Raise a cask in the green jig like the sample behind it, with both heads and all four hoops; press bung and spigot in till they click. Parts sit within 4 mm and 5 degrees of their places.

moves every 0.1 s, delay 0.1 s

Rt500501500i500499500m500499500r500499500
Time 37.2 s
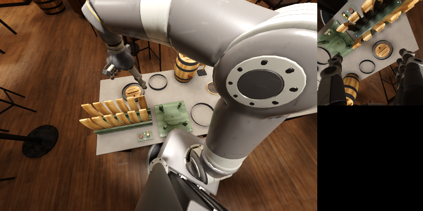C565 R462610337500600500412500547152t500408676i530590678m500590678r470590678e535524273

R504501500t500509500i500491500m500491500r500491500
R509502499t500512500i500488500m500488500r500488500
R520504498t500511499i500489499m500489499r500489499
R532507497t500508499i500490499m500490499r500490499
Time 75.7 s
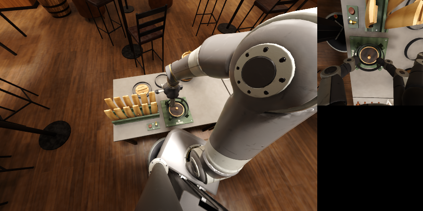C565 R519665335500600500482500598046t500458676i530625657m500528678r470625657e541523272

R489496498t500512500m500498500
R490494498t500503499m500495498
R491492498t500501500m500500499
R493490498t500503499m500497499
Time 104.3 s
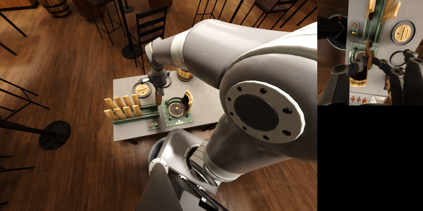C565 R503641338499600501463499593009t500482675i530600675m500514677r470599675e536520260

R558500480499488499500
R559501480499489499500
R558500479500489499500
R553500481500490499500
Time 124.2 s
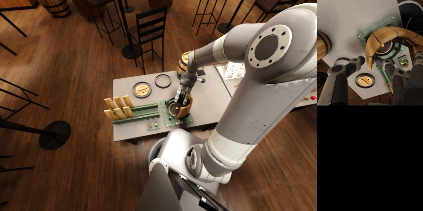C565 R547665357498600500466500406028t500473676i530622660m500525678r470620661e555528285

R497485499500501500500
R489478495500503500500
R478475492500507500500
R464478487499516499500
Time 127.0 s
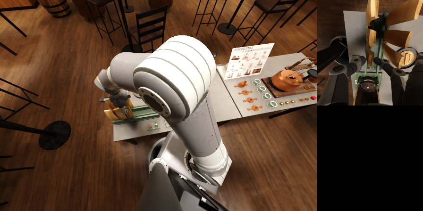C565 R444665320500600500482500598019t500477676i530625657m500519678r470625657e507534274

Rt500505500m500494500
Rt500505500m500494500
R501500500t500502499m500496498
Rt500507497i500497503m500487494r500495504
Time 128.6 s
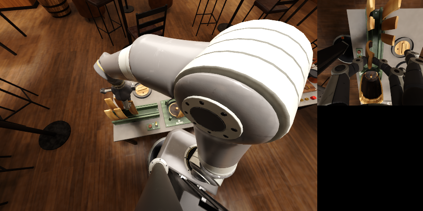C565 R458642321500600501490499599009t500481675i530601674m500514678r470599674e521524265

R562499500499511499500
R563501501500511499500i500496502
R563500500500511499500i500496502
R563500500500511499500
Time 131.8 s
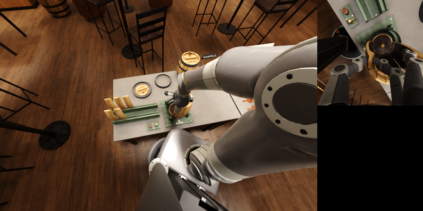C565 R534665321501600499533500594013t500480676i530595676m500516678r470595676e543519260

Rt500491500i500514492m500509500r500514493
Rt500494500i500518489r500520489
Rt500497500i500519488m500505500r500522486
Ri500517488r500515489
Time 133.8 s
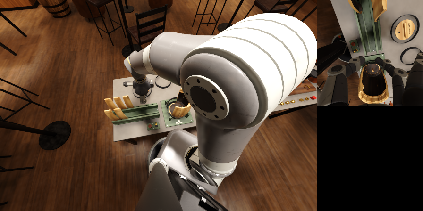C565 R475652335502600499503501600028t500473676i530624657m500525678r470625657e523525269

R441501514500490501500
R444502514500490501500
R452507512501492501500
R463512509501494501500
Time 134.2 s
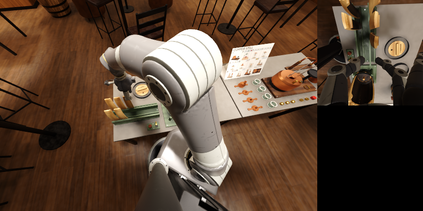C565 R449653341502600499487501599028t500473676i530624657m500525678r470625657e510534278

R477517505501496502500
R490521503501498502500t500504500m500496500
R498519502500499501500t500505500m500495500
R501515501t500505500m500495500
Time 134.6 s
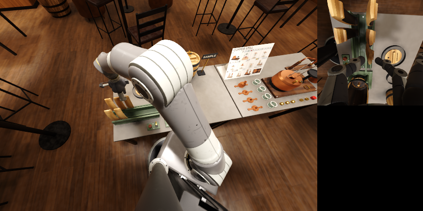C565 R440662342501600500482500598025t500474676i530624657m500523678r470625657e502541283

R501510500t500505500m500495500
R501506499t500505500m500495500
R500502500t500505500m500495500
Rt500505500m500495500
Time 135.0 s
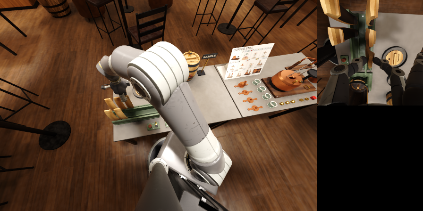C565 R440665343500600500482500598014t500480676i530624657m500517678r470625657e500543285

Rt500502499m500496498
Rt500507497i500497502m500488495r500497502
R501499499t500512494i500493506m500479490r500493506
R500494499t500515494i500492506m500477490r500490508
R500486500i500492506r500492506
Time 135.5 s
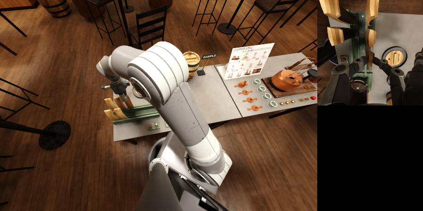C565 R440665343500600500482500598010t500482676i530621660m500515678r470619662e500543285

R501473500i500492506m500478490r500494504
R503463500501501500500i500492505
R509458501501506500500i500492505r500501500e511485484
R517460503500514500500i500492505
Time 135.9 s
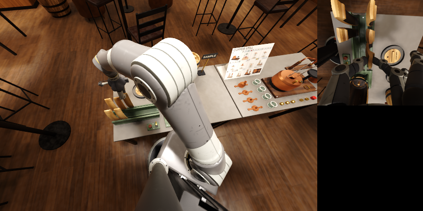C565 R441655343500600500483500599009t500482675i530612667m500514677r470606672e504539282

R529471505500526500500i500492505r500503498
R540484507499536500500i500492505r500499500
R546493507499543500500i500493504r500497502
R550498508500548499500
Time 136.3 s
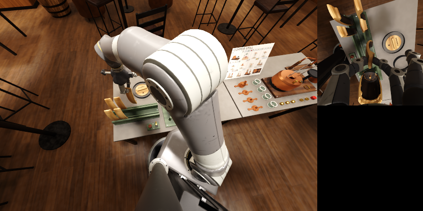C565 R453642345500600501520500598009t500482675i530602673m500514677r470608670e511532275

R551500508500550499500i500497501r500496502
R551500508500550500500r500499501
R551500508500550500500
R551500509500550500500i500498501r500499500
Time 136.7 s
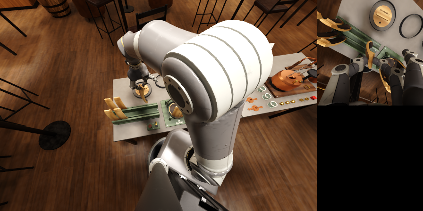C565 R475642348500600500582500557009t500482675i530597676m500514677r470604673e518527271

R551500508500550499500r500502498
R551499508500550499500e506496496
R551500508500550500500e504497498
R550500508500549500500
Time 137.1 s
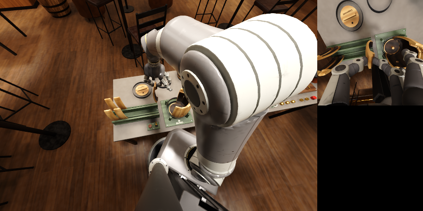C565 R498642352500600500599500483009t500482675i530595676m500514677r470601675e523525269

R551500509500550499500
R550500508500549499500
R545500507500544500500
R539500506500538500500
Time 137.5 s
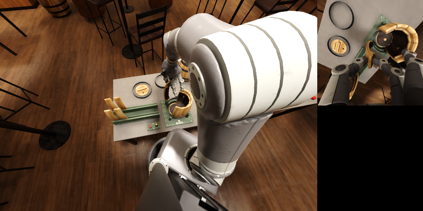C565 R520642356500600500559500419009t500482675i530595676m500514677r470601675e525525270

R527500504500527499500
R516500503500516499500
R507499501500507499500
hold
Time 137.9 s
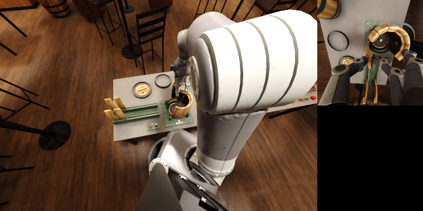C565 R533642358500600500519500402009t500482675i530595676m500514677r470601675e525525272

hold
hold
R503502501
R506505502
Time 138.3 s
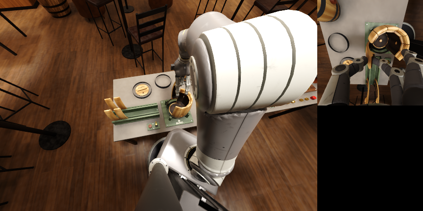C565 R533642358500600500518500402009t500482675i530595676m500514677r470601675e525525272

R508513502501500501500
R509521501
R507526500
R503528499
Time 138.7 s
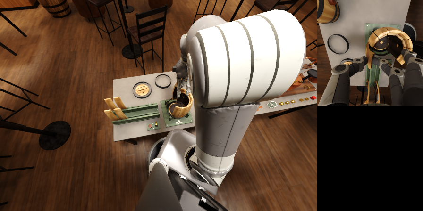C565 R537648359499600500518500402009t500482675i530595676m500514677r470601675e524527275

R501528497
R500525497
R501520498
R501515499
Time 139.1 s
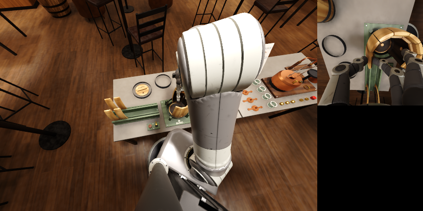C565 R537660358499600500518500402009t500482675i530595676m500514677r470601675e521530281

R500508500
R500504500500501501500t500511495m500484493r500506497
Rt500504499m500494498r500502499
R501501500500500500500t500499500m500501500r500499500
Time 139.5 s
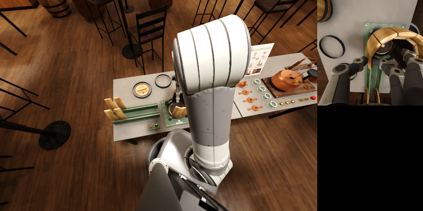C565 R537665358499600500517501402009t500482675i530595676m500515677r470602674e521532284

Rt500498500m500502500
Rt500496500m500503500r500498501
Rt500496500m500504500
Rt500492500i500515492m500508500r500512493
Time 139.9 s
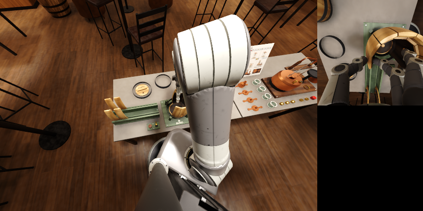C565 R537665358499600500517501402014t500480676i530595676m500517678r470601674e521532284

Rt500494500i500520488r500515490
Ri500521487r500515489
Ri500516489r500507494
Ri500511491r500505496
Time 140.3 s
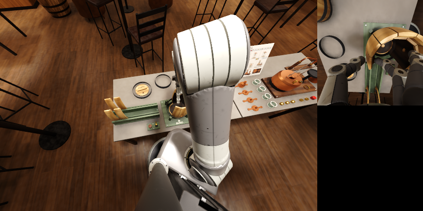C565 R537665358499600500517501402028t500473676i530612667m500525678r470613667e521532284

R499498500i500507494r500505496
R499492499r500513489
R497485498r500512490
R489478495500497500500r500509492
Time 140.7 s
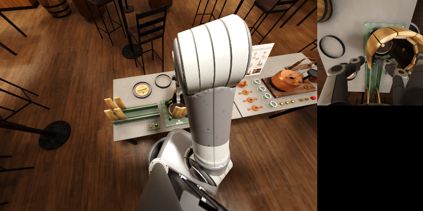C565 R537664358499600500517501402029t500473676i530624658m500525678r470616664e521532283

R478474492500492500500
R465479488500482500500r500501499
R456486484500472499500
R450493482500462499500
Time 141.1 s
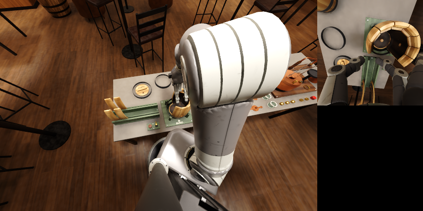C565 R528654354499600501532501405029t500473676i530624657m500525678r470625657e523527274

R446498480500456500500
R446501480500453500500
R446501480500452500500
R447500480500453500500
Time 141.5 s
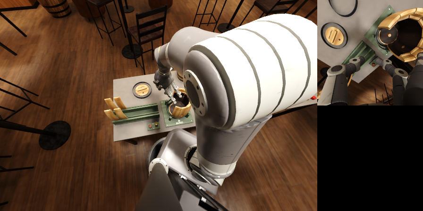C565 R505652346500600501583501444029t500473676i530624657m500525678r470625657e523525268

R446500480500453500500
R446501481500452500500
R446501481500452500500e486505499
R446501480500453500500e484506500
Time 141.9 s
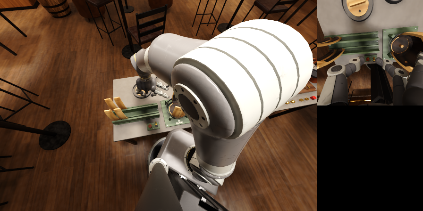C565 R481652337500600501599500514029t500473676i530624657m500525678r470625657e519525267

R447501479499453500500e485507502
R447500480499452501500e485508504
R447500481500452501500
R447501481500453500500
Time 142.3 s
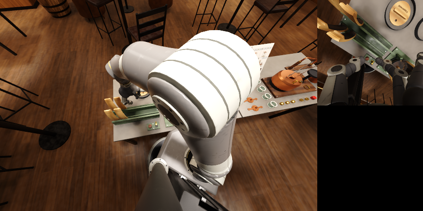C565 R457653328500600500563500578029t500473676i530624657m500525678r470625657e512528267

R449502481500455500500
R457507484499462501500
R467512488499470501500
R480518493500481501500
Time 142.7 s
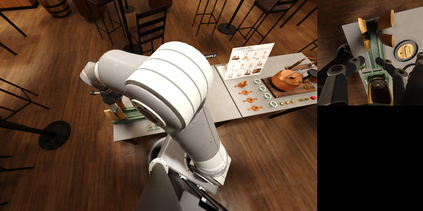C565 R435654320501600500500500600029t500473676i530624657m500525678r470625657e504534271

R490521496500491501500t500504500m500496500
R497519498t500505500
R500515500m500496500
R501510500t500505500m500495500
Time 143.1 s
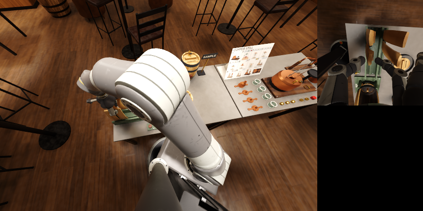C565 R429662318500600500482500598024t500475676i530624657m500523678r470625657e498539274

R501506500500500500500t500505500
Rm500496500
Rt500505500m500495500
Rt500505500
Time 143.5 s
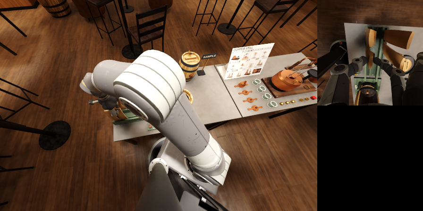C565 R429666318500600500481500598014t500480676i530624657m500518678r470625657e497540275

Rt500501500m500499500
Rt500505498i500497502m500491496r500497502
Rt500510495i500493506m500482492r500493506
R500499500t500514493i500493506m500477489r500493506
R500494500i500492506m500478490r500492506
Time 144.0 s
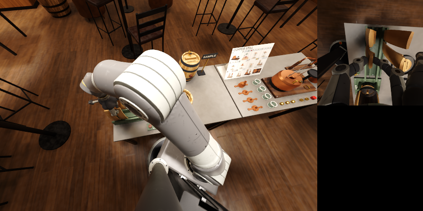C565 R429665318500600500482500598010t500483676i530621659m500516678r470622659e497540274

R500486500t500514494i500492506m500478490r500492506
R501473500i500492506r500492506
R503462500500501500500i500492505r500492505
R510458503500506500500i500492505r500492505
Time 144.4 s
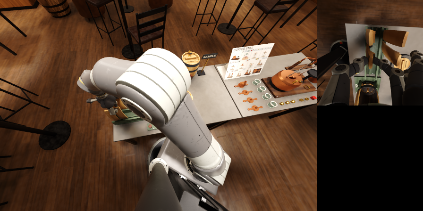C565 R429659318500600500482500598009t500483675i530612667m500516677r470612667e500537273

R520461506500513500500i500492505r500492505
R533472511500524500500i500492505r500492505
R546484516500534499500
R554493520500542499500
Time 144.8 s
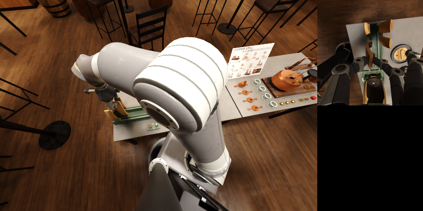C565 R437643321499600501503499600009t500483675i530603673m500516677r470603673e509530268

R558498522500546500500
R560500521499547500500
R561500521500548500500
R560500521500548499500
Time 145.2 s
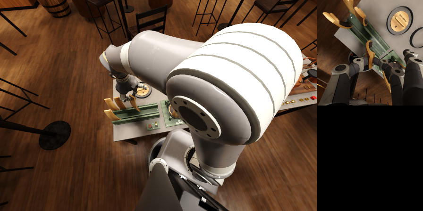C565 R462642330500600500565500576009t500483675i530599675m500516677r470599675e520525265

R560500521500547499500
R560500522500548499500e511496498
R560500521500548499500e508497499
R559500520500547499500
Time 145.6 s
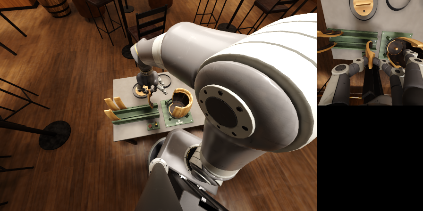C565 R489642339500600500599500511009t500483675i530599675m500516677r470599675e527522263

R559500521500546499500
R554500520500542500500
R545500516500536500500
R532500511500525499500
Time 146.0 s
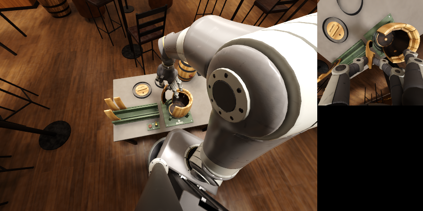C565 R515642348500600500583500444009t500483675i530599675m500516677r470599675e530522265

R519499506500515499500
R508499503501507499500
hold
hold
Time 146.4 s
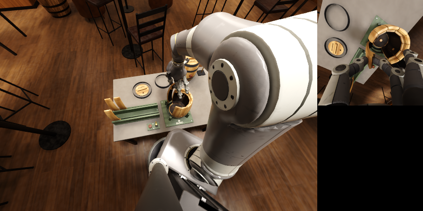C565 R524642352500600500564500424009t500483675i530599675m500516677r470599675e531523267

R502502502
R505505504499499499500
R507513505
R507521505
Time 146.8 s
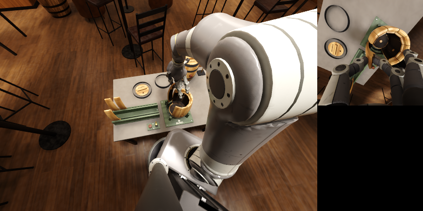C565 R525643353501600499565499424009t500483675i530599675m500516677r470599675e530523269

R505526503
R503529500
R502528498500500500500
R502524498
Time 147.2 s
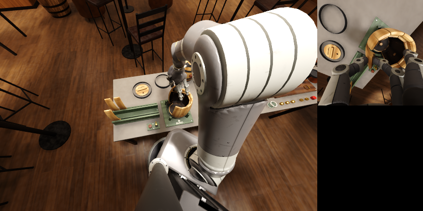C565 R528654354501600499565498424009t500483675i530599675m500516677r470599675e526526275

R501519499
R501515499
R501509499
R500504499t500511496m500483493
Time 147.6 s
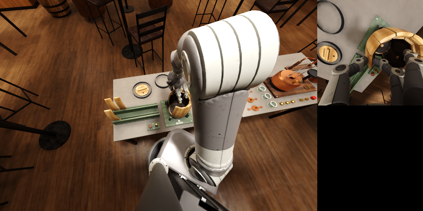C565 R528664354501600499565498424009t500483675i530599675m500516677r470599675e524529280

R500501499t500504499m500494498
R500501500t500499500m500501500
Rt500498500m500502500
Rt500496500m500503500
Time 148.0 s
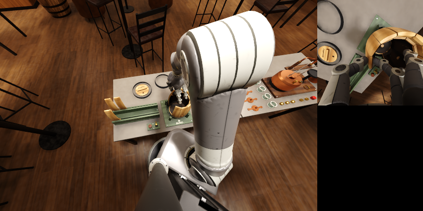C565 R528665354501600499565498424011t500483675i530599675m500517678r470599675e524530281

Rt500496500m500503500
Rt500492500i500512492m500507500r500512492
Ri500519488m500505500r500515491
Ri500519487m500504500r500516490
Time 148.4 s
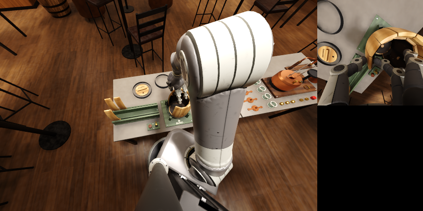C565 R528665354501600499565498424020t500478675i530601674m500521678r470601674e523530281

Ri500514489r500514490
Ri500506495
R500498500i500509492
R499492499i500508493r500505496
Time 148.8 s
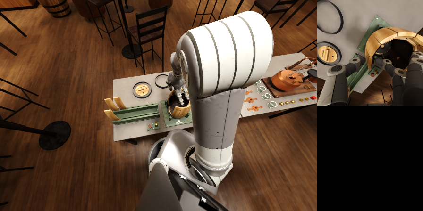C565 R528665354501600499565498424028t500473675i530618663m500525678r470620662e523530281

R497486499i500504496
R490479498500498500500i500502498r500503497
R479475497500494500500
R465478495500484500500i500504497
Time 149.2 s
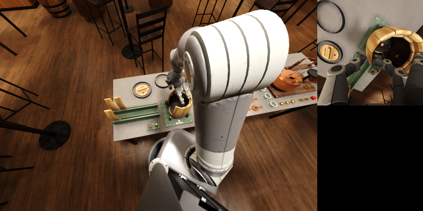C565 R526659353501600499566499425028t500473675i530622659m500525678r470624658e525528277

R453484494499475500500
R447492494499465500500i500502498
R443498493500458501500
R441501492500455501500
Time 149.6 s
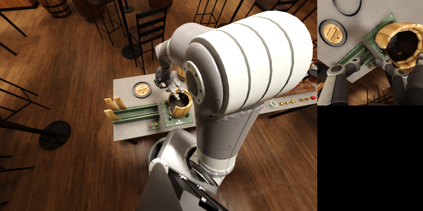C565 R507652351502600499589498454028t500473675i530625657m500525678r470624657e523526272

R441501492500454501500e484507503
R441501492500454501500
R441501492500454501500
R442501492500454501500
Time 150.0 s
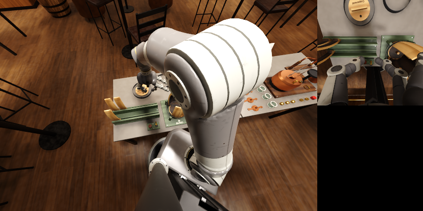C565 R481652347501600500597499523028t500473675i530625657m500525678r470625657e517529273

R442501492500455501500
R442500492500454501500
R442501492500454501500
R442501493500455501500
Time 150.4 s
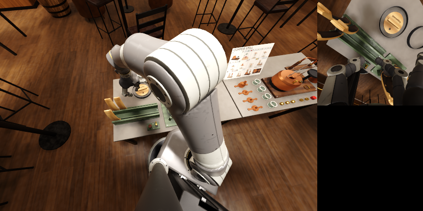C565 R455652343501600500558499581028t500473675i530625657m500525678r470625657e509534278

R445503493500457501500
R454507493500464501500
R466513495500473501500
R480518498500483501500
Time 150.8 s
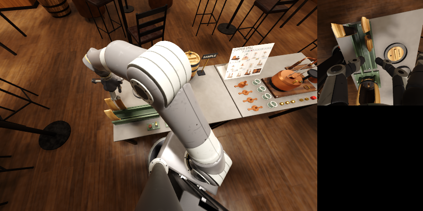C565 R431654340501600500498500600028t500473675i530625657m500525678r470625657e500543284

R491521499500492501500t500503500m500496500
R498518500t500504500
R501514500m500496500
R501509500t500504500m500496500
